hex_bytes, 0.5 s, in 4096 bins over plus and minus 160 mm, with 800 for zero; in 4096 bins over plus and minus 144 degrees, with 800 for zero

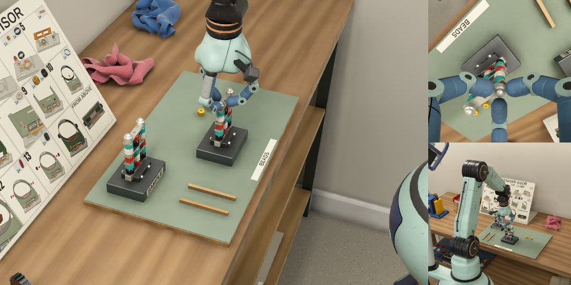R 38 685 974, 1 100 0, -100 1 0, 16, tips 0 -16 133, 14 8 133, -14 8 133. Base. Camera 815, 2 62 78, 100 -4 0

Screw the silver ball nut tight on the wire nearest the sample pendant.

800800800801801473E3D800800800800800800800800800800800800
